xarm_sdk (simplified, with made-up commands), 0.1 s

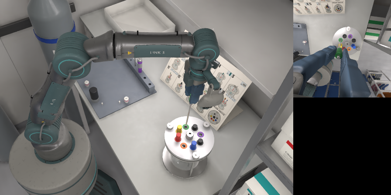R 359 -457 393, -1 0 -100, -58 -81 1, 17. Base. Camera -247 -668 1223, 50 34 -80, 56 -83 0
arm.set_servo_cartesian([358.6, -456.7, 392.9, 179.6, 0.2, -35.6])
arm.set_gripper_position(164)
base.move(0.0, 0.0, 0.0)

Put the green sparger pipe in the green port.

arm.set_servo_cartesian([358.3, -455.8, 383.5, 179.8, 0.0, -35.6])
arm.set_gripper_position(82)
base.move(0.1, -0.1, 0.0)
